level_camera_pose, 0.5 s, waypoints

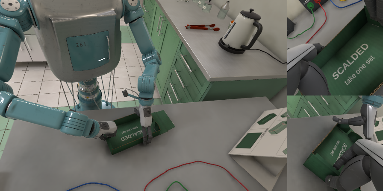R -66 660 333, 0 100 0, 89 0 45, 0, tips 16 35 123, 16 55 124, 7 45 63. L 74 673 406, -13 98 13, -34 -16 93, 96, tips 15 36 106, 21 -129 107, 4 -130 109. Base. Camera 695, 10 74 67, 99 -14 0
R484665333500600500589500545000t500500500i500500500m500500500 L519668352487598513466484593096t500500500i500500500m500500500 B500500500

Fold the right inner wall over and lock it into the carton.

R483667333520597510587478544000t501512496i502487495 L519668352490599506466491594096t500498502i501500500
